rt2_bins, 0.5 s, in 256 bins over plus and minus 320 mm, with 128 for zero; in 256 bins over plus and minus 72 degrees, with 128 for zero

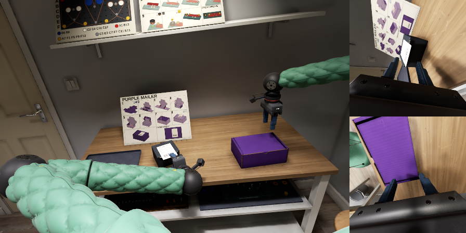R 835 -95 162, 0 0 -100, 99 14 0, 60. L 673 371 89, 88 40 -26, -23 -11 -97, 46. Base. Camera -25 245 675, 88 12 -45, 8 -99 -11

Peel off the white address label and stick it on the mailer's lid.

0 128 128 128 128 128 128 117 129 128 127 128 128 128 148 128 128 128
